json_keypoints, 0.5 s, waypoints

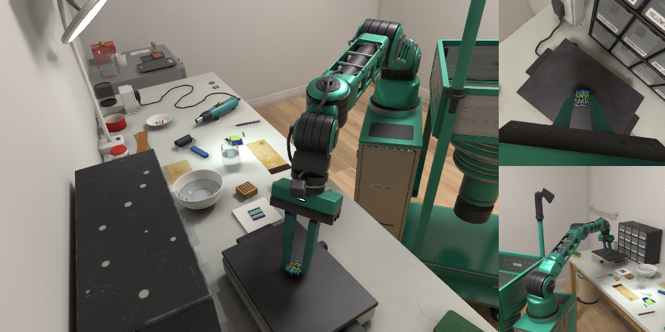R 405 840 92, 6 33 -94, 98 -18 0, 33. Camera 272 1289 671, 35 -74 -57, -93 -37 -9
{"arm": {"points": [397.3, 801.1, 205.5, 378.9, 845.0, 92.3, 430.9, 835.7, 92.5]}}

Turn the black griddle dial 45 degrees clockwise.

{"arm": {"points": [398.3, 803.6, 198.8, 379.1, 848.3, 86.0, 431.1, 839.0, 85.8]}}
